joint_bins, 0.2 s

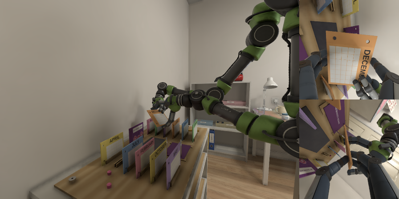R joints -3 29 75 43 -94 -136, 578 -7 188, -49 80 -35, -69 -10 72, 0, tips 0 -7 145, 12 8 146, -12 8 146. L joints -30 -11 118 -51 -31 -140, 556 60 174, 73 1 -68, 67 -18 72, 102, tips 0 60 145, 12 -59 147, -12 -60 147. Torso joints 644. Base. Camera 242 731 357, 48 -87 -11, -88 -48 -3

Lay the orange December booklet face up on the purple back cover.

128 128 128 128 128 128 0 128 128 128 128 128 128 128 128 128 128 128 128 128 128 128 169 128 118 129 128 138 129 128 137 129 128 128 128 128
